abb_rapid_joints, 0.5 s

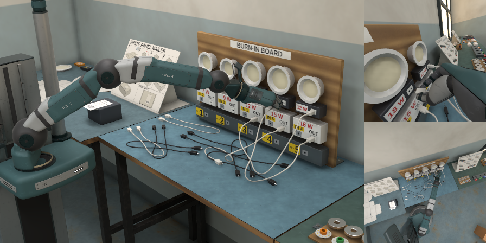R joints -48 50 55 14 66, 595 651 206, -2 81 -59, 100 2 0, 3, tips 16 33 125, 17 58 126, 7 45 63. Torso joints 473. Base. Camera 1492 -678 802, -66 65 -38, 71 70 -5
MoveAbsJ [-48.0,49.5,54.7,14.0,66.4], vmax, fine, tool0;
g_MoveTo 3.3;
Set_thumb [15.6,33.2,124.8];
Set_index [17.0,58.4,126.4];
Set_middle [6.8,44.7,63.0];
Set_torso [473.3];
Set_base [0.0,0.0,0.0];

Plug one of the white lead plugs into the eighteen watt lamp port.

MoveAbsJ [-48.3,50.2,53.7,13.9,66.6], vmax, fine, tool0;
g_MoveTo 0.0;
Set_thumb [16.6,43.2,121.8];
Set_index [17.6,48.4,123.0];
Set_middle [6.8,44.8,63.8];
Set_base [0.1,0.0,0.0];
